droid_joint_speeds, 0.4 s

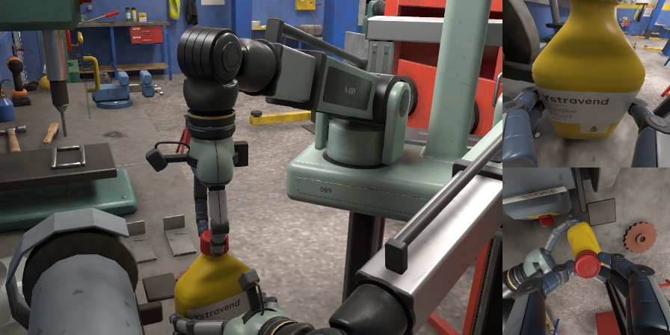R joints 10 106 84 0 -106 132, 527 -256 1106, 0 0 -100, -79 -62 0, 30, tips 0 -23 145, 12 23 146, -12 23 147. L joints -20 77 239 68 -96 -16, 532 -248 984, -50 -80 -34, -85 53 0, 110, tips 0 65 147, 12 -63 147, -12 -62 147. Torso joints 702. Camera 1032 37 1429, -85 -40 -36, -43 90 0

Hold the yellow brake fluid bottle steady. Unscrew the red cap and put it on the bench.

[0.00, 0.00, -0.001, 0.00, 0.00, -1.76, 0.88, 0.000, 0.000, 0.000, 0.000, 0.000, 0.000, 0.000, 0.000, 0.000, 0.00, 0.00, 0.001, 0.00, -0.01, 0.00, 0.24, 0.000, 0.000, 0.000, 0.000, 0.000, 0.000, 0.000, 0.000, 0.000, 0.000]
